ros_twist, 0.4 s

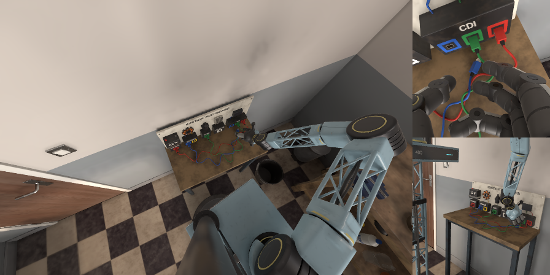R 493 516 67, 12 61 -79, 87 -45 -21, 27, tips 0 -54 176, 30 10 178, 0 -4 167, -30 -25 119. Base. Head 56 66. Camera -27 253 1133, 22 34 -91, 83 -56 0

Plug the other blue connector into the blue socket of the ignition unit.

twist: {linear: {x: 0.022, y: 0.054, z: -0.042}, angular: {x: -0.37, y: -0.23, z: -0.24}}
gripper: {position: 0.027}
thumb: {thumb_x: 0.000, thumb_y: 0.000, thumb_z: 0.000}
index: {index_x: 0.000, index_y: 0.000, index_z: 0.000}
middle: {middle_x: 0.000, middle_y: 0.000, middle_z: 0.000}
ring: {ring_x: 0.000, ring_y: 0.000, ring_z: 0.000}
cmd_vel: {linear: {x: 0.000, y: 0.000}, angular: {z: 0.000}}
head: {pan: 0.00, tilt: 0.00}
